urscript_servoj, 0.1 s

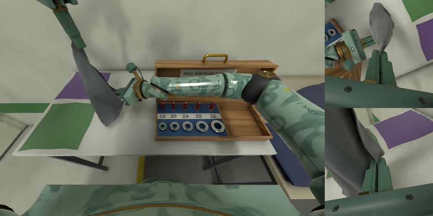R joints 85 11 -95 97 -147 23 35, 467 196 144, 25 89 -37, 96 -27 -1, 2. L joints 124 42 -82 98 -125 146 141, 440 210 355, 0 1 -100, 68 73 0, 2. Torso joints 313. Base. Head 0 54. Camera 149 0 479, 58 0 -81, 0 -100 0
servoj([1.4846, 0.1979, -1.6637, 1.7013, -2.5648, 0.4084, 0.6169]) # right
rq_move(251) # right
servoj([2.1689, 0.7359, -1.4289, 1.7165, -2.1731, 2.5529, 2.4549]) # left
rq_move(251) # left
set_torso([0.313])
set_base([0.000, 0.000, 0.0000])
set_head([0.0009, 0.9490])

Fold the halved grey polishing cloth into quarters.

servoj([1.4845, 0.2013, -1.6625, 1.7064, -2.5661, 0.4108, 0.6170]) # right
rq_move(254) # right
servoj([2.1732, 0.7364, -1.4329, 1.7165, -2.1677, 2.5499, 2.4304]) # left
rq_move(255) # left
set_head([0.0023, 0.9489])
